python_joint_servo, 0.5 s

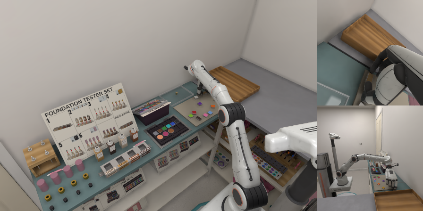R joints 23 41 54 -62 88 52, 696 -399 13, 0 0 -100, -6 -100 0, 17, tips 24 39 155, 24 94 157, 9 62 105, -14 57 94, -30 56 85. Torso joints 296. Base. Camera -45 585 930, 60 -46 -66, -61 -79 0
arm.servo_j([0.401, 0.723, 0.944, -1.083, 1.538, 0.899])
arm.gripper.move(0.017)
arm.move_thumb(0.024, 0.039, 0.155)
arm.move_index(0.024, 0.094, 0.157)
arm.move_middle(0.009, 0.062, 0.105)
arm.move_ring(-0.014, 0.057, 0.094)
arm.move_little(-0.030, 0.056, 0.085)
torso.move(0.296)
base.move(0.000, 0.000, 0.000)

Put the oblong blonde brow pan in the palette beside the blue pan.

arm.gripper.move(0.012)
arm.move_thumb(0.024, 0.043, 0.154)
arm.move_index(0.025, 0.088, 0.156)
arm.move_middle(0.009, 0.062, 0.104)
arm.move_ring(-0.014, 0.057, 0.093)
arm.move_little(-0.030, 0.056, 0.084)
